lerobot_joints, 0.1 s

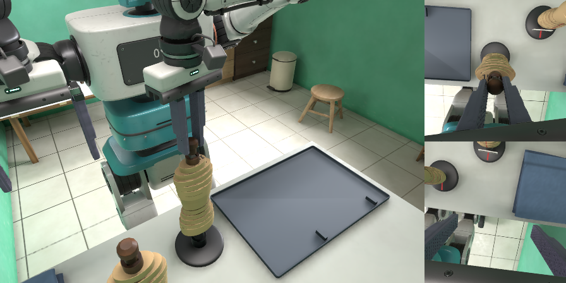R joints -9 120 37 126 -51 92 -131, 300 -290 357, 0 0 -100, 0 -100 0, 128. L joints 122 4 -94 90 -58 89 97, 359 -54 341, 0 0 -100, 20 -98 0, 26. Torso joints 369. Base. Camera 750 -251 672, -68 42 -60, 54 84 -2
{"right_j1.pos": -8.5, "right_j2.pos": 119.7, "right_j3.pos": 36.8, "right_j4.pos": 125.9, "right_j5.pos": -51.0, "right_j6.pos": 91.8, "right_j7.pos": -131.4, "right_grip.pos": 100, "left_j1.pos": 121.8, "left_j2.pos": 4.0, "left_j3.pos": -93.8, "left_j4.pos": 90.5, "left_j5.pos": -58.5, "left_j6.pos": 88.6, "left_j7.pos": 96.5, "left_grip.pos": 21, "t1.pos": 368.6, "forward.pos": 0.0, "left.pos": 0.0, "turn_left.pos": 0.0}

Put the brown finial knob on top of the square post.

{"right_j1.pos": -8.6, "right_j2.pos": 119.7, "right_j3.pos": 36.8, "right_j4.pos": 125.8, "right_j5.pos": -51.0, "right_j6.pos": 91.8, "right_j7.pos": -131.4, "right_grip.pos": 100, "left_j1.pos": 118.1, "left_j2.pos": 4.3, "left_j3.pos": -90.1, "left_j4.pos": 90.8, "left_j5.pos": -62.1, "left_j6.pos": 91.5, "left_j7.pos": 71.4, "left_grip.pos": 17, "t1.pos": 368.4, "forward.pos": -0.1, "left.pos": 0.0, "turn_left.pos": 0.0}
